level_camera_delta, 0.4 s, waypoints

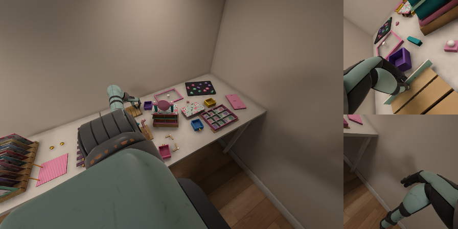R 422 400 -28, 0 100 0, 82 0 57, 81, tips 13 -10 103, 18 89 104, 3 90 105. L -289 606 607, 0 100 0, -88 0 -48, 2, tips 13 -31 105, 18 -46 106, 4 -46 106. Base. Head 55 47. Camera 636, -4 76 65, 100 5 0

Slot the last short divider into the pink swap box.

R500500500500500500500t500500500 L500492500500500500498t500489496i499508497m500505498 B500500500
